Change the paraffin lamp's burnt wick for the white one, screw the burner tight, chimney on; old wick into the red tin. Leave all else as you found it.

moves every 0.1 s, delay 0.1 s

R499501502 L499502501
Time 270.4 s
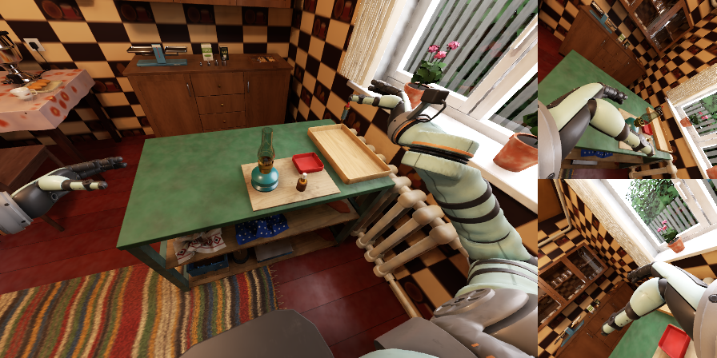C547 R557539354430499572572494569081t513490603i518589604m503590605e619588279 L432564309593503536535471411081t513510603i518411604m503411605e386602218

R499501502 B502496499
L499501502 B507486497
B513474495
B519463492
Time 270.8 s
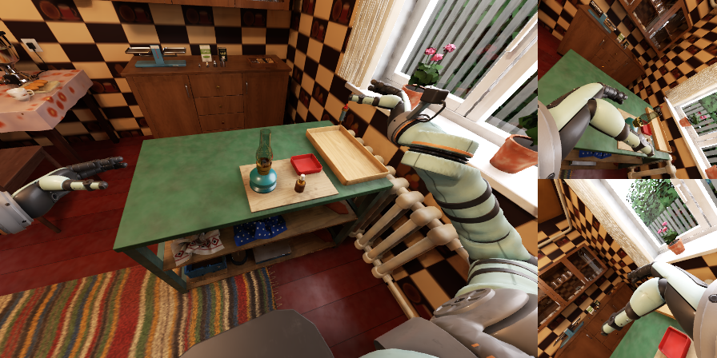C547 R558538354430499572572494569081t513490603i518589604m503590605e619588280 L432564310593502536535471411081t513510603i518411604m503411605e387602218

B523454490
B525449489
B526448489
B524451490
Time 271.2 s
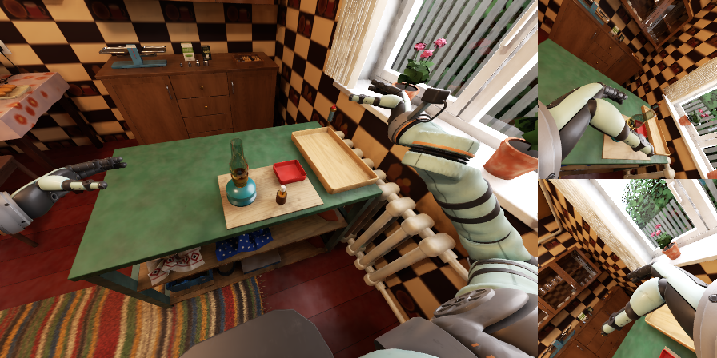C548 R557540353430499572572496569081t513490603i518589604m503590605e614587273 L431564308593504536536470411081t513510603i518411604m503411605e381602211

B520458491
B516468493
B510480496
hold
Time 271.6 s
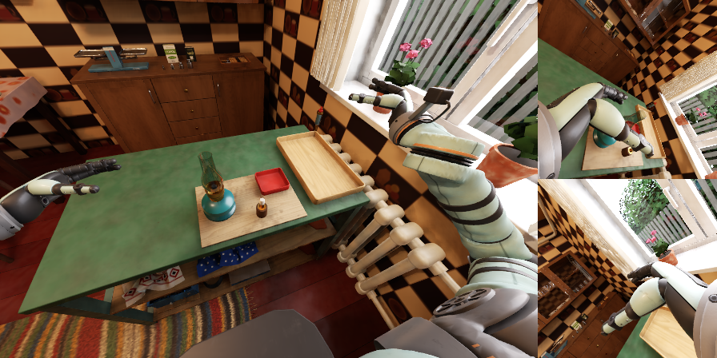C548 R556538351430499572572495569081t513490603i518589604m503590605e615587275 L430563306593503536536471411081t513510603i518411604m503411605e382602210

hold
hold
hold
hold
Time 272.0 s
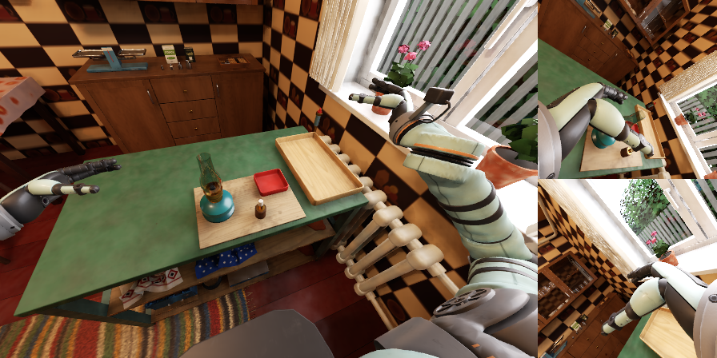C547 R556538351430499572572494569081t513490603i518589604m503590605e618587278 L430563307593503536535471411081t513510603i518411604m503411605e385602213

hold
hold
hold
R494507503499500499500e495513494 L500501502499499502500t500499500i500501500m500501500
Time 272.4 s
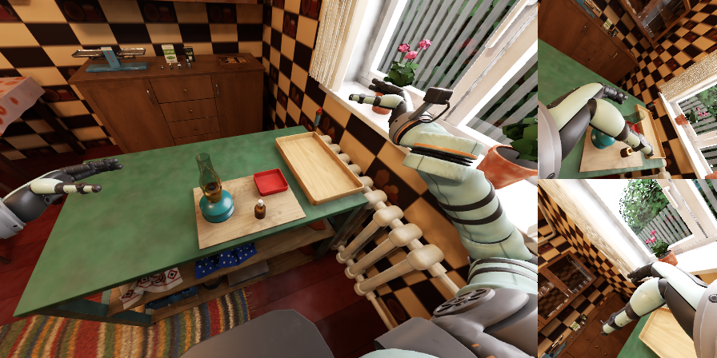C548 R556538351430499572572495569081t513490603i518589604m503590605e617587276 L430563307593503536535471411081t513510603i518411604m503411605e384602213

R491518508497500498500e486525497 L503502506499498506500t500494501i500506501m500507500
R488531513495501498500e478535497 L506503510498497509500t500489501i500511501m500512500
R484540515493501497500e479532495 L508504512497495512500t500487501i500513501m500512500
R480544514493500496500e486522491 L510503514496494514500t500496501i500502500m500501500
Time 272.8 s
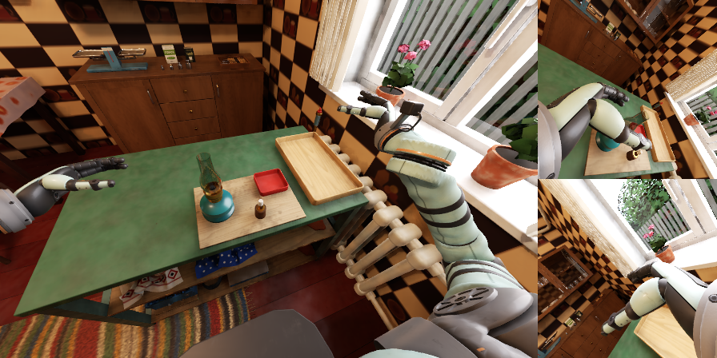C548 R552551356431506572572497569081t513490603i518589604m503590605e608599278 L434565311590516540543474414066t513500605i518422606m503421605e382598218

R477546511493500495500e490517489 L512503514496494515500t500487500i500507500m500503500
R475547506493499495500e491515488 L512504514496494516500t500497500i500503500m500504500
R472546502493498495500e491515488 L511504515496494516500t500493500i500505500m500504500
R468544498493497494500e491514490 L511504515497494515500t500502500i500500499
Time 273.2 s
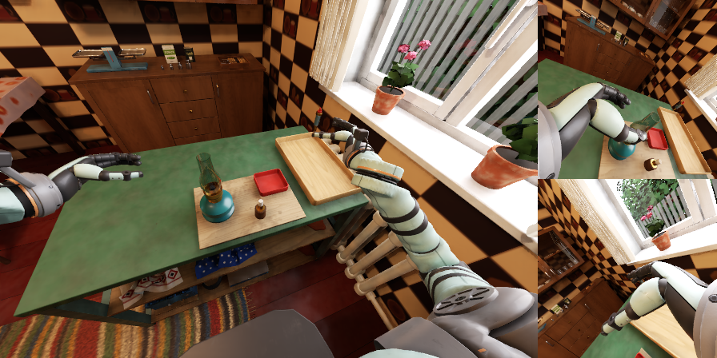C548 R543569359431516571572499570081t513490603i518589604m503590605e603605277 L439567316581536546555479419055t513493605i518427606m503424605e380592227

R466542494494496494500e490513490 L512504515497494515500t500497500i500502500m500502500
R464540490495495495500e490513489 L512504515496494516500t500503499i500499500
R462537487496495495500e490512490 L512503515496494516500m500501500
R460533484496494494500e489510491 L512503514496495514500
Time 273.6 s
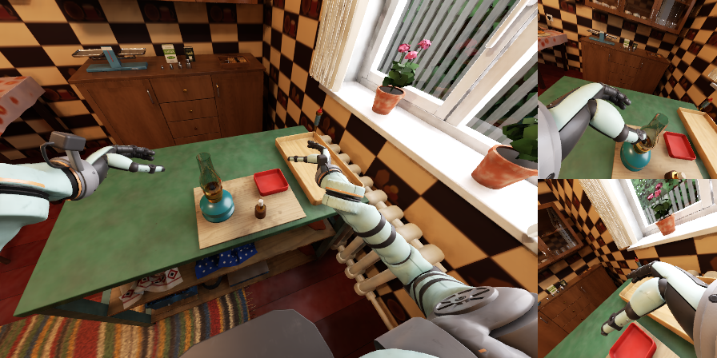C548 R526589354429528565567498574081t513490603i518589604m503590605e593614273 L445569324563558551567492426054t513494605i518427605m504426605e382582245

R459530482497493494500e488510492 L510503512497495512500
R458526479498492495500e489510492 L506503509498496510500
R458523476498492495500e488509492 L503502506498498506500
R458519473499492495500e488508492 L501501504499499503500
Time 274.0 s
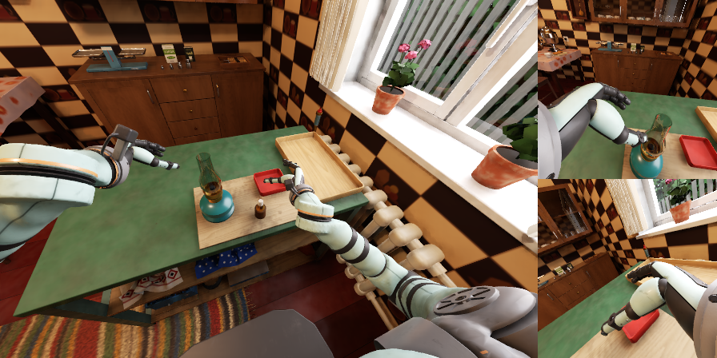C548 R511600346426535557560496580081t513490603i518589604m503590605e587618272 L448570327551568552572499430056t513495604i518427605m504426605e385578253

R458516471500491496500e488507493 L500501502
R460514471501492496500e489507494
R464511474501492497500e490505495
R473507480500494498500e495503496
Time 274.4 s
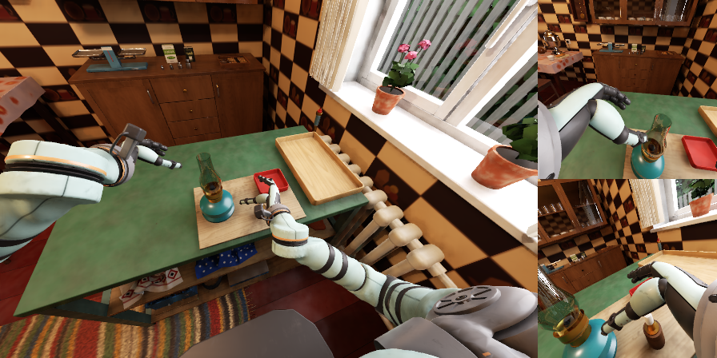C548 R491608332422540548548491587081t513490603i518589604m503590605e576623269 L449570328550569552572500431056t513495604i518427605m504426605e386577255

R482504487500496499500e499501497
R490503494500497499500e503500497
R496502498e505499497
R498501500e507499498
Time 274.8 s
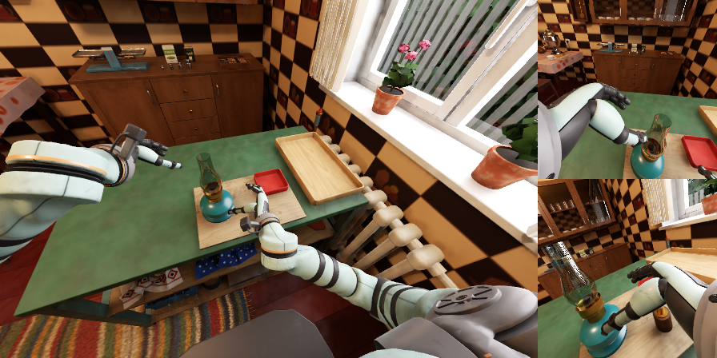C548 R487609328420541545545490589081t513490603i518589604m503590605e574624269 L449570328550569552572500431056t513495604i518427605m504426605e386577255

hold
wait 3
L497501502
R498500501 L496502502
hold
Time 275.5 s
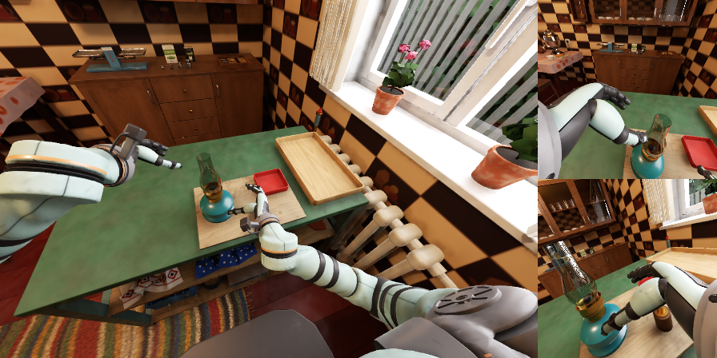C548 R486609328420541544545490589081t513490603i518589604m503590605e574624269 L449570328550569552572500431056t513495604i518427605m504426605e386577255

hold
hold
R493506504 L504507506
R486512507 L510514512
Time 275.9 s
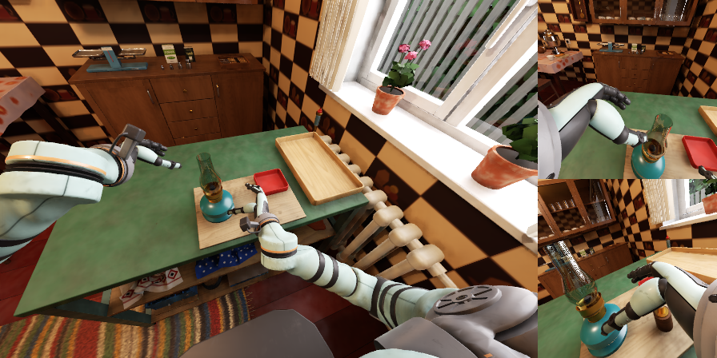C548 R486609328420541544545490589081t513490603i518589604m503590605e574624269 L449571328550569552572500431056t513495604i518427605m504426605e386578255

R479518512 L515521517499500500500
R474522515e488499509 L518525520
R470524517e484499511 L516525519
R468523517e481499511 L514522517t500496500i500502500m500503500
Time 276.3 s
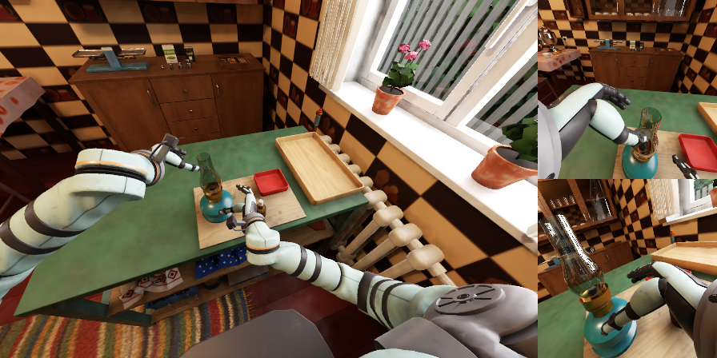C548 R475619335420541545545490589081t513490603i518589604m503590605e565624273 L457581336550570551572500431056t513495604i518427605m504426605e394583260

R469520516e479499507 L511518514t500494500i500504500m500505500
R473517515e479501499 L508514510t500494500i500505500m500505500
R482516510e488502496 L504509505t500495500i500505500m500505500
R492517504 Lt500496500i500505500m500505500
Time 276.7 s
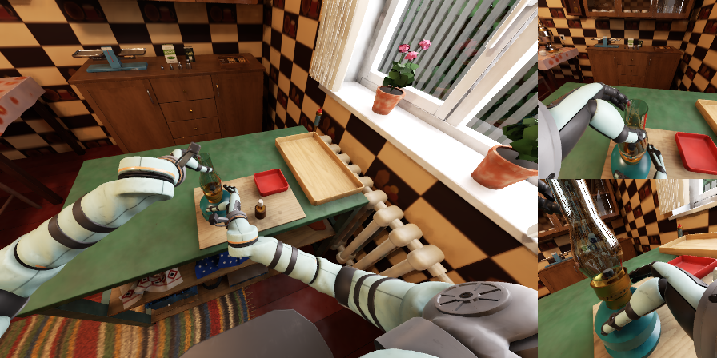C548 R465626340420541544545490589081t513490603i518589604m503590605e556624275 L461587341550570552572500431046t513490604i518431605m504431605e398586262

R497515502 L499501501t500496500i500505500m500505500
R499512501 Lt500496500i500505500m500505500
R499509501 Lt500496500i500505500m500505500
Rt495502501m497495501 L498501502500501500500t500496500i500506500m500505500
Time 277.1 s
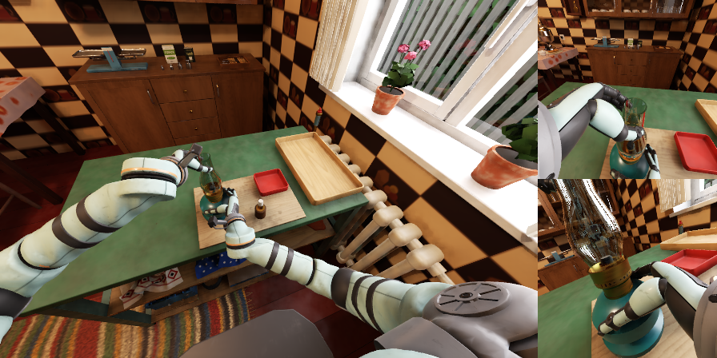C548 R463631341420540544544490589081t517487603i518589604m506594604e554624275 L462587341550570552572500431036t513485604i518437605m504437605e398586263

Rt494503501 Lt500501500i500501500m500505500
Rt493504501m497493502 Lt500495499i500503499m500501499
Rt492505501m496492502 Lt501488498i500507498m500502499
Rt491505501m496491502 Lt501482496i500510497m500504498
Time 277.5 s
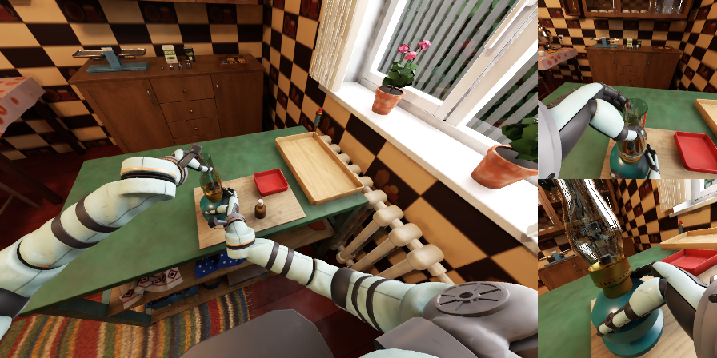C548 R463631341420540544544490589081t517487602i518589604m506594604e554624275 L462587341550570551572500430033t513485604i518439605m504440605e398586263

Rt490506501m496490502 L498499501t501484497i500509498
Rt490506501m495489502 L498491501t501484497i499510498m500506499
Rt489507501m495488502 L499482503
L500474507t501484497i499511498m500505499
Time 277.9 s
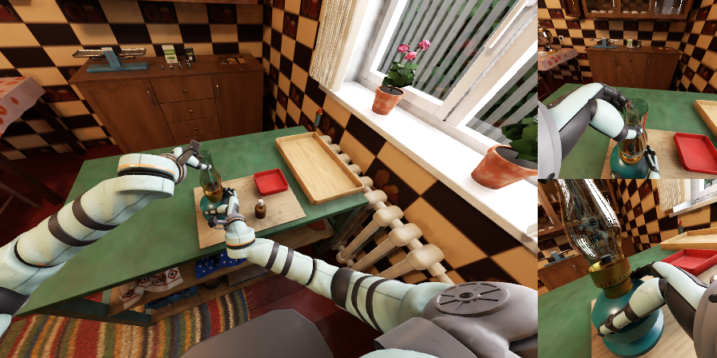C548 R463630341420540545545490589081t516487602i518589604m505594604e554624275 L462583341550570551572500430031t513483604i518439605m503440605e399584264

Rt489508501m495487502 L502472514
Rt488509501m494486502 L507488529500501500500
Rm494485502 L512508542e524491521
Rt488510501m495484502 L513523545500501500500e526496518
